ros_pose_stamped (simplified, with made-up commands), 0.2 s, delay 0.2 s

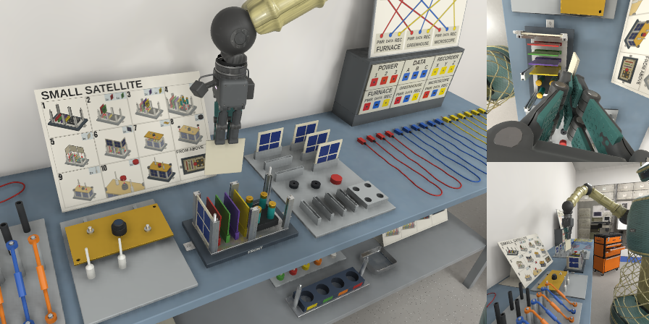R 760 -50 1050, 0 0 -100, 76 -65 0, 2. Camera 333 580 1518, 42 -70 -57, -82 -56 9
pose: {position: {x: 0.7600, y: -0.0503, z: 1.0499}, orientation: {x: 0.908, y: 0.419, z: -0.001, w: 0.001}}
gripper: {position: 0.0022}

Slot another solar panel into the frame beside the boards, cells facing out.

pose: {position: {x: 0.7602, y: -0.0282, z: 1.0306}, orientation: {x: 0.855, y: 0.519, z: 0.002, w: 0.001}}
gripper: {position: 0.0000}
